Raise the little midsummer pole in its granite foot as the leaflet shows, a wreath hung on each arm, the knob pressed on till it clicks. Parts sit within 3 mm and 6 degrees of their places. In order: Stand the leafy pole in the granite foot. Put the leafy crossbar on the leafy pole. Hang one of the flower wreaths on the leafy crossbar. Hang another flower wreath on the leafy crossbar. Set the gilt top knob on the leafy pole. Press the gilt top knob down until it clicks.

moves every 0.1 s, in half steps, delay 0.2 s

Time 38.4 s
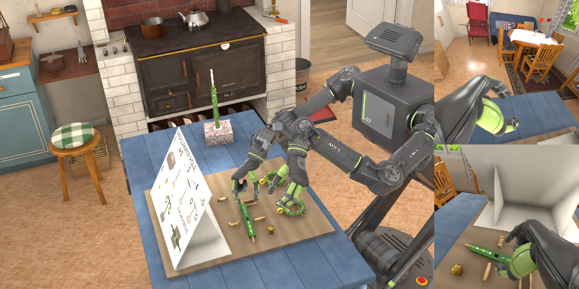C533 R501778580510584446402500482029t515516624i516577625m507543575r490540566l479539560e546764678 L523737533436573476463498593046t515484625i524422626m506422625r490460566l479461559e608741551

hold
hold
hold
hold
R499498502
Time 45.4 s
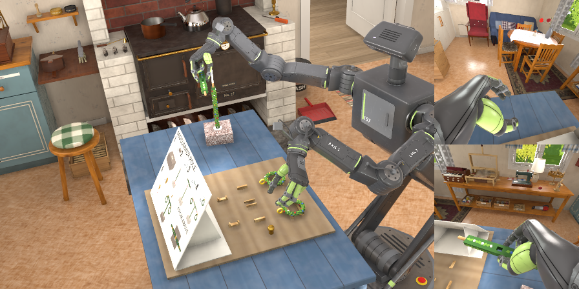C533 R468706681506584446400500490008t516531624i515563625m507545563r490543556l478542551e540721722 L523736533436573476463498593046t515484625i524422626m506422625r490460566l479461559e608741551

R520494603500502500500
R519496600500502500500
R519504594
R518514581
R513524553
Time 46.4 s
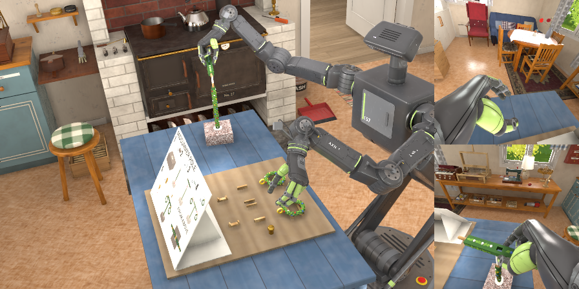C533 R474710723504584445400500492008t516531624i515563625m507545563r490543556l478542551e548723741 L523736533436573476463498593046t515484625i524422626m506422625r490460566l479461559e608741551

hold
hold
R503498497
hold
hold
R505496497
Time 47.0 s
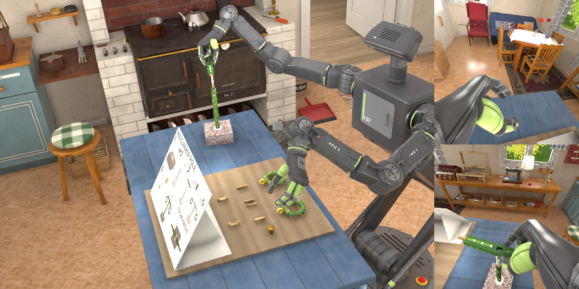C533 R474710722504584445400500492008t516531624i515563625m507545563r490543556l478542551e548723741 L523736533436573476463498593046t515484625i524422626m506422625r490460566l479461559e608741551

hold
hold
R504498499499500502500
R507500498499500504500
R509502496498498506500e510516517
R509502496498498508500
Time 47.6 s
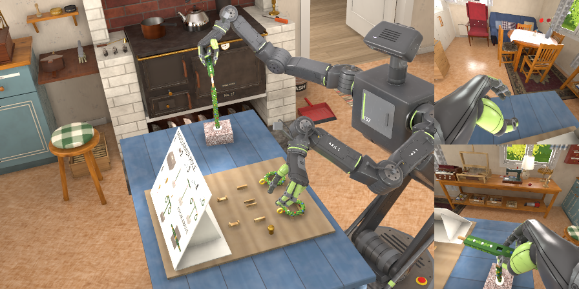C533 R474710722504584445400500492008t516531624i515563625m507545563r490543556l478542551e548724741 L523736533436573476463498593046t515484625i524422626m506422625r490460566l479461559e608741551

R509502498
R507504498
R505506497
R503506497
R502508499t500509498
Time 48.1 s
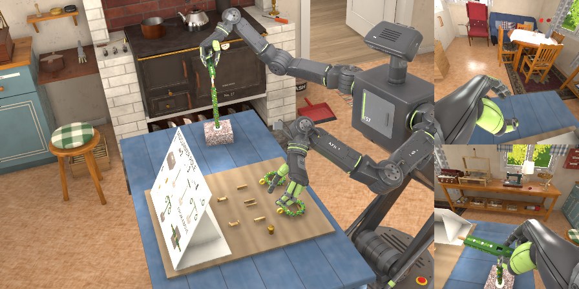C533 R475712721501583444400496491008t516531624i515563625m507545563r490543556l478542551e550728745 L523736533436573476463498593046t515484625i524422626m506422625r490460566l479461559e608741551

R504508501
R504506501
R504506499
hold
R504500499
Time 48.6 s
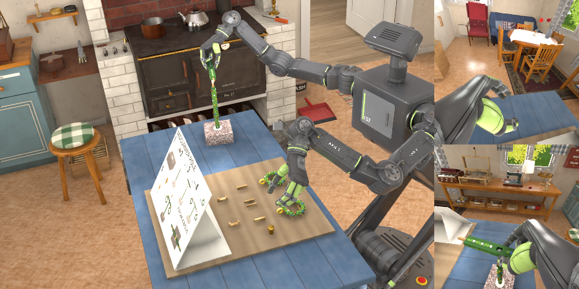C533 R475714721501583444400496491008t515531624i515563625m507545563r490543556l478542551e550730747 L523736533436573476463498593046t515484625i524422626m506422625r490460566l479461559e608741551

hold
hold
hold
R502510499
R504526499
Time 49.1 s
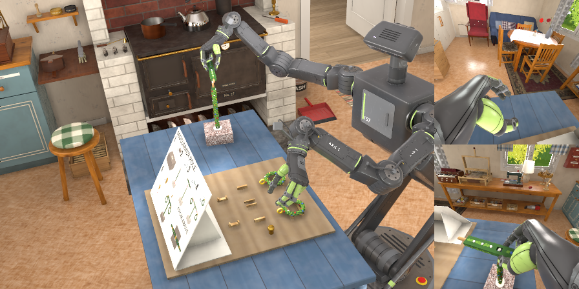C533 R475715721501583444400496491008t515531624i515563625m507545563r490543556l478542551e551731747 L523736533436573476463498593046t515484625i524422626m506422625r490460566l479461559e608741551

R504534499
R504536501
R504534499
R504530499
R504524499
